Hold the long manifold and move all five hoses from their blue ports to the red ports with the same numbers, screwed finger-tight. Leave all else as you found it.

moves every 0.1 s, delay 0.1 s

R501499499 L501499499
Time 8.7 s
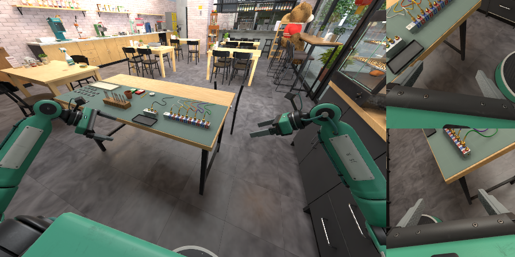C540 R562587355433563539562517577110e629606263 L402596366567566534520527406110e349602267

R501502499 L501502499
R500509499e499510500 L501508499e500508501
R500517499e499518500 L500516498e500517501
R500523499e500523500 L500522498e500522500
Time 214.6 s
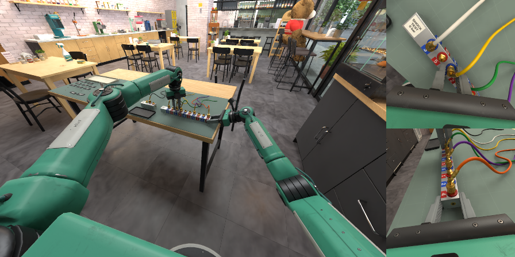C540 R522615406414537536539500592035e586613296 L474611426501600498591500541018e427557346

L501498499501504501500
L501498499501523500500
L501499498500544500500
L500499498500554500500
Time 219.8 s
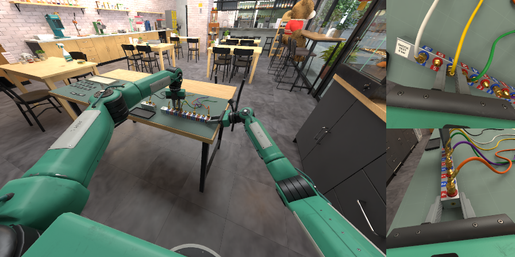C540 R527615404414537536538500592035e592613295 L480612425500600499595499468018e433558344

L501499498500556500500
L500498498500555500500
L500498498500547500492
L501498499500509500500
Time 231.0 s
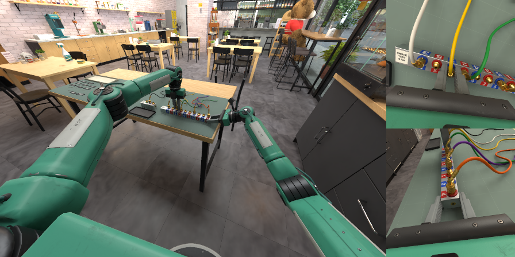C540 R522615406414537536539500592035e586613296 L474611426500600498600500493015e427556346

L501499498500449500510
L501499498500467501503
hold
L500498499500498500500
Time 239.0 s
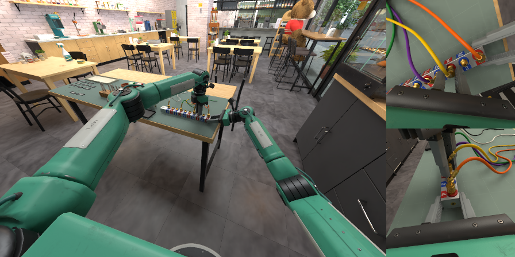C540 R522615406414537536539500592035e586613296 L508611412499600499562500421018e442558347

L500499498500445500500
L500499498500445500500
L500499499500444500500
L500499499500444501500
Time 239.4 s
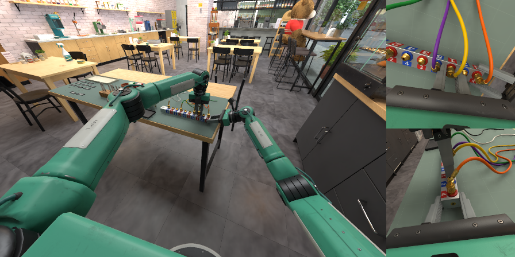C540 R522615406414537536539500592035e586613296 L508611412500600498600500493018e442558347

L500499499501453501492
L500499498501492500500
L500499498500532500500
L500499498499552500500
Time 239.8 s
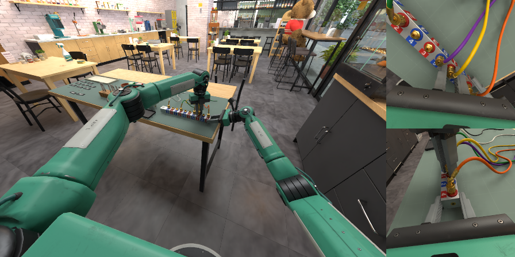C540 R522615406414537536539500592035e586613296 L508611412499600499600501509015e442558347

L500498498500556500493
L500498498500556500500
L499498498500556500500
L499498498499556500500
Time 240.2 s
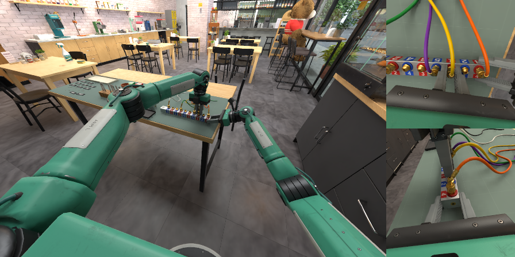C540 R522615406414537536539500592035e586613296 L508611412499600499573500432015e441558347

L499498498499551500510
L499498499500532500503
hold
L501499499500502500500
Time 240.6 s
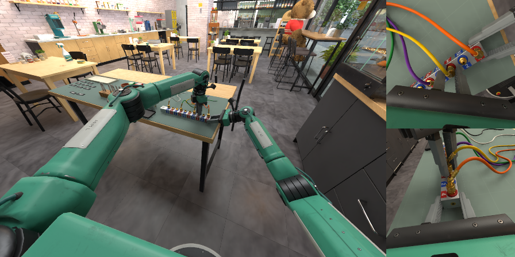C540 R522615406414537536539500592035e586613296 L508611412499600499532499405018e441558347

L501499498500496500500
L500499498500476500500
L500499499500456500500
L500499499500447500500
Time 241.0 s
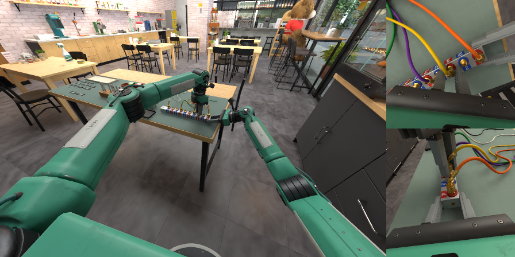C540 R522615406414537536539500592035e586613296 L508611412500600499562499421018e442558347

L500499499501445501500e506497500
L500499499501444501500
L500499498500445500500
L500499498500445500500
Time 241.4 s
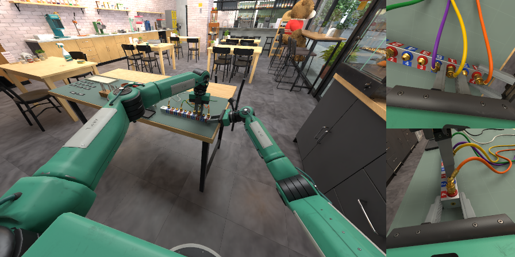C540 R522615406414537536539500592035e586613296 L508611412499600499600501493018e442557347

L500499499500452500492
L500498499501491500500
L500499499500533500493
L500499499500552500500
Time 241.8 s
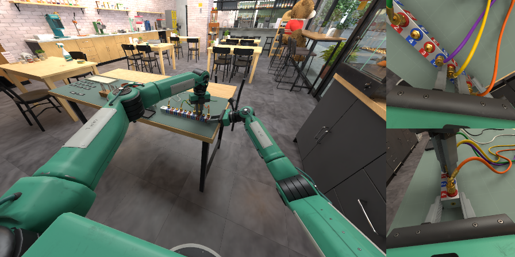C540 R522615406414537536539500592035e586613296 L508611412499600499600501509015e442557347

L500499499500556500500
L500499499500555500500
L499499498500555500500
L499498498500556500500
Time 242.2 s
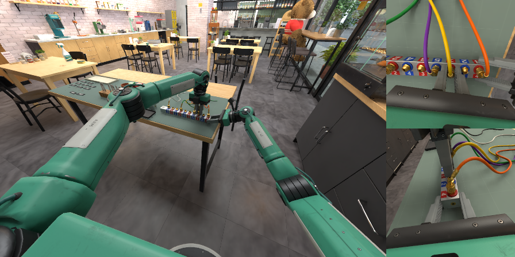C540 R522615406414537536539500592035e586613296 L508611412500600499574500432015e442557347

L499498499500552500510
L500498499500532500503
L500499499500512500500
hold
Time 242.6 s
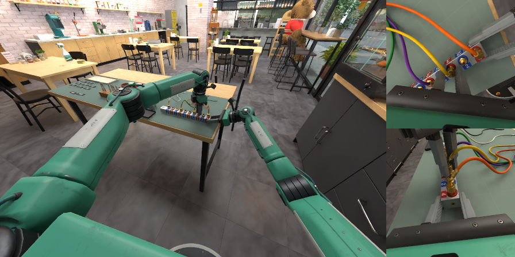C540 R522615406414537536539500592035e586613296 L508611412499600499532499405018e442557347

L500499498500496500500
L500499498500477500500
L500499499500456500500
L500499499500446500500
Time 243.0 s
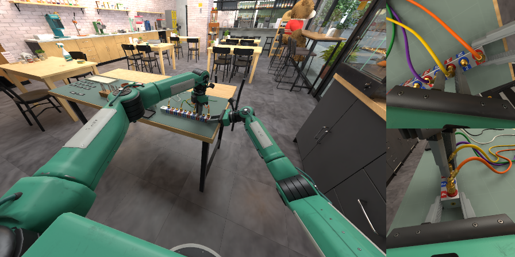C540 R522615406414537536539500592035e586613296 L508611412500600499562499421018e442558347

L500499498500445500500
L500499498501445501500
L500499499501445501500
L500498499500444500500
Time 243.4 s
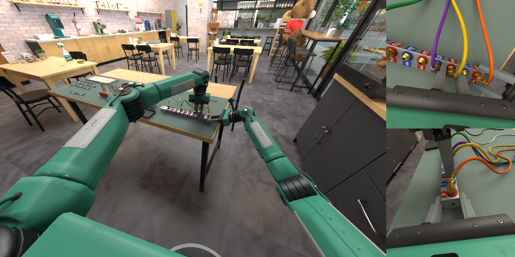C540 R522615406414537536539500592035e586613296 L508611412499600499600501492018e442557347

L500498499500451500492
L500499499500490500500
L500499498500533500493
L500499498500552500500
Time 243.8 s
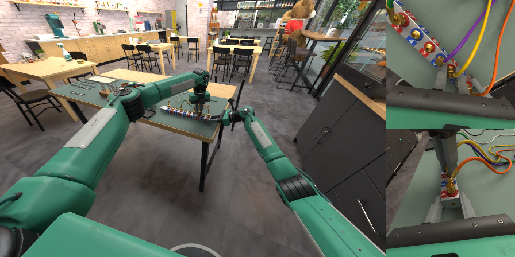C540 R522615406414537536539500592035e586613296 L508611412499600499600501509015e442557347

L500499498500556500493
L500499498500556500500
L500499498500556500500
L500499498499556500500
